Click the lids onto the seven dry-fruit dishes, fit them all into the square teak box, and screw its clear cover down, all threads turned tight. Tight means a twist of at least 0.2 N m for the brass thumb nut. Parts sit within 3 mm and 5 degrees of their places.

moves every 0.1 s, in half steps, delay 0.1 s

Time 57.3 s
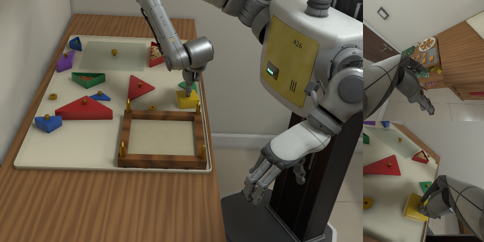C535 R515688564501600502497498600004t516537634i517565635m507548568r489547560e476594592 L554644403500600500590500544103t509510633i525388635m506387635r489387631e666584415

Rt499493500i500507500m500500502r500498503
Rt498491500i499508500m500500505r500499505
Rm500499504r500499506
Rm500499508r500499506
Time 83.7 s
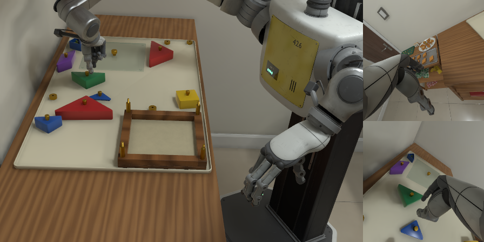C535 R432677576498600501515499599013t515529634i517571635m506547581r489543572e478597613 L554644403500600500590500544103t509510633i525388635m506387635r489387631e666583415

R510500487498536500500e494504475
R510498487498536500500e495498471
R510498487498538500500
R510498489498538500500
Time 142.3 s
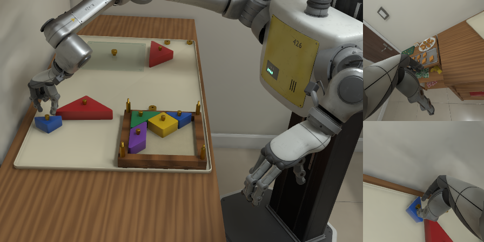C535 R407683516500600500405500532013t515530634i516572636m507547580r489543571e475602579 L554644403500600500590500544103t509510633i525388635m506387635r489387631e667583415

R500508502
R500520502t500502500i500496499
R502524502t501505500i501493500
R502520502
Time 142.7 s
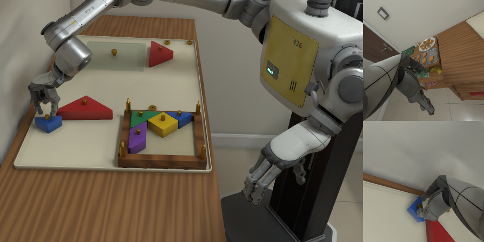C535 R407686516500600500405500532012t515530634i516570636m507547580r489543571e475603578 L554644403500600500590500544103t509510633i525388635m506387635r489387631e666583415

Rt501505500i501495500
R502502502t500504500i500494500
Rt501504500i500494500
Rt500502500i500494500
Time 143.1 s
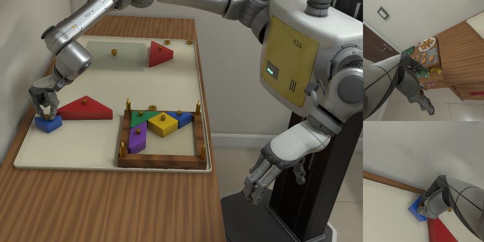C535 R407688516500600500405500532003t516536634i517563636m507547580r489543571e475605578 L554644403500600500590500544103t509510633i525388635m506387635r489387631e666583415

Rt500504499i501495498m500500499
Rt501509497i502490496m500500497r500500497
Rt501514495i502487494m500500496
R502498502t501514495r500500497
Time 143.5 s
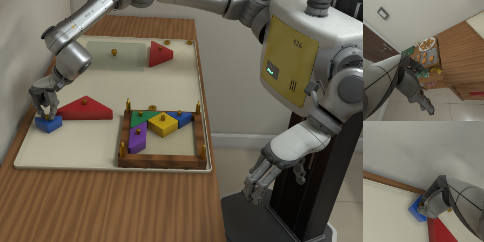C535 R407688516500600500405500532002t516536634i517561636m507547578r489543570e475605578 L554644403500600500590500544103t509510633i525388635m506387635r489387631e666583415

R502492502t501514496m500500497r500500497
R502488502t501514496i502487496m500500497r500500497
R501482504t501514496m500500497r500500497
R501480504t501514496m500500497r500501497
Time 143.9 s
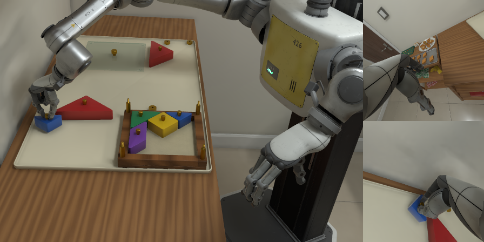C535 R407687516500600500405500532001t516537634i517562636m507547575r489543566e475604578 L554644403500600500590500544103t509510633i525388635m506387635r489387631e667583415

R502484502t501513496m500500497r500501497
Rt501513496m500500497r500501497
Rt501513496m500500497r500501497
Rt501513496m500500497
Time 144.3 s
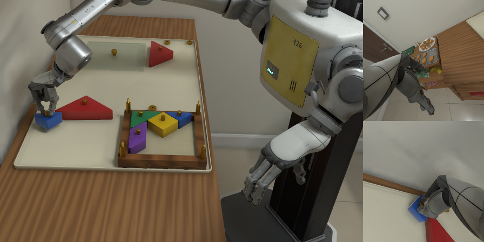C535 R407684516500600500405500532001t516537634i517561636m507548571r489545562e475603579 L554644403500600500590500544103t509510633i525388635m506387635r489387631e667583415

R501496504t501513496m500501497r500501499
R504482503t501513496i503486495r500502499
R506464503500498500500t501513496
R516448501500492500500t500513496
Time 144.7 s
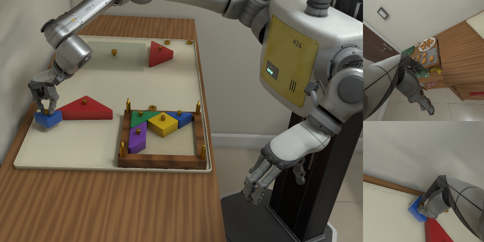C535 R408682516500600500405500532002t516537634i518562636m507549568r489546560e475602579 L554644403500600500590500544103t509510633i525388635m506387635r489387631e667583415

R531442499500484500500t500513496
R549448498500476500500t501513496e511454532
R563458498500470500500t501513496
R570468495500466500500t501513496
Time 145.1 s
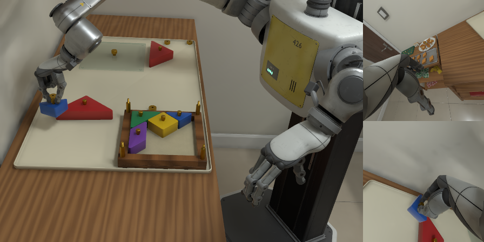C535 R415671516499600500402499518001t516537634i519561636m507549568r489547560e477593585 L554644403500600500590500544103t509510633i525388635m506387635r489387631e667583415

R572478494500464500500t501513496
R572488494500464498500t501513496
R572494496498464498500t501513496
R574496496498464500500t501513496
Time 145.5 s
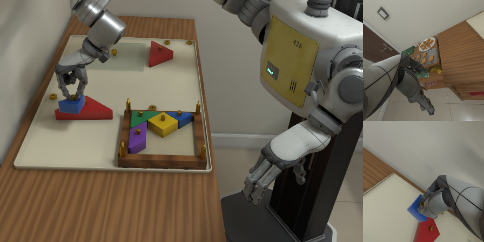C535 R431667514499600500400499491001t516537634i519561636m507549568r489547560e479586594 L554644403500600500590500544103t509510633i525388635m506387635r489387631e666584415

R574496494500462500500t501513496
R574498494500462498500
R574500494500464498500e505494521
R572500496500464500500e507490519
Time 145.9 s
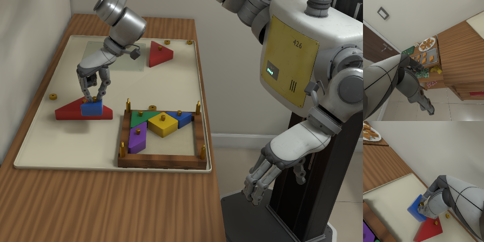C535 R447667512498600499407498464001t516537634i519561636m507549568r489547560e481583602 L554644403500600500590500544103t509510633i525388635m506387635r489387631e666584415

R572498496500464500500
R572498496498464498500
R574500494498464498500
R574502494500464500500
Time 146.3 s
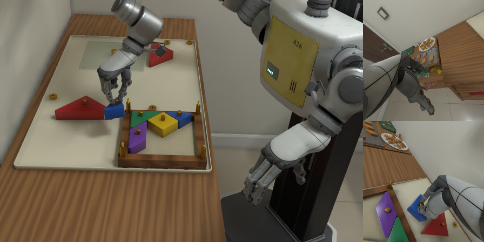C535 R463667510498600499420498440001t516537634i519561636m507549568r489547560e482581606 L554644403500600500590500544103t509510633i525388635m506387635r489387631e666584415

R572502494500464500500
R572504494500464500500
R572508496500464500500e500498498
R563512496500468500500
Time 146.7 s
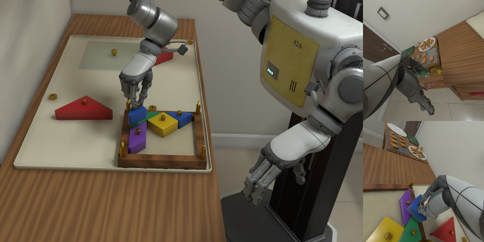C535 R479668508497600498440497420001t516537634i519561636m507549568r489547560e482581608 L554644403500600500590500544103t509510633i525388635m506387635r489387631e666584415

R553516497500472500500
R537522498500482498500
R520522501500492498500
R508512501
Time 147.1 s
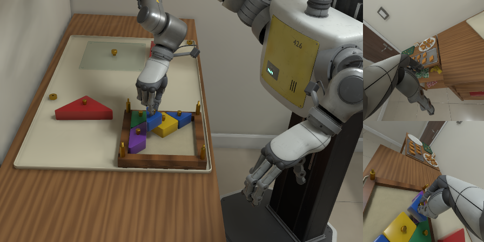C535 R489672507498600499455498411001t516537634i519561636m507549568r489547560e482582606 L554644403500600500590500544103t509510633i525388635m506387635r489387631e666584415

R502502502498498500500
hold
hold
hold
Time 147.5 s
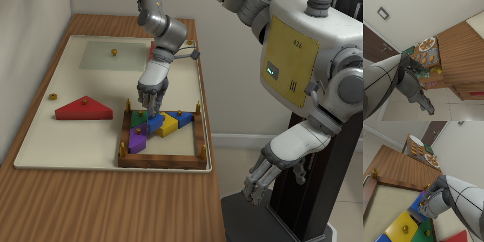C535 R489673507498600498456497410001t516537634i519561636m507549568r489547560e481583606 L554644403500600500590500544103t509510633i525388635m506387635r489387631e666584415

R500500502500504500500
R500502502500506500500
R502504500500508502500
R502504500499508504500
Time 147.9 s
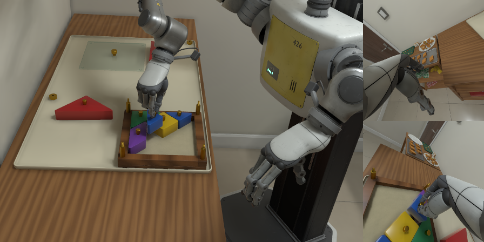C535 R489674507498600498453497412001t516537634i519561636m507549568r489547560e481584606 L554644403500600500590500544103t509510633i525388635m506387635r489387631e666584415

R502506500500506502500
R502508502500504502500
R500518502
R499526504500502500500
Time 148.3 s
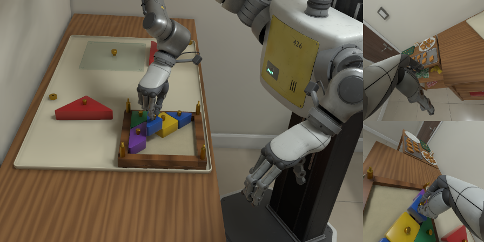C535 R489676507496600498450496414001t516537634i519561636m507549568r489547560e480585603 L554644403500600500590500544103t509510633i525388635m506387635r489387631e666584415

R499526504
R502522502
R504512503
hold
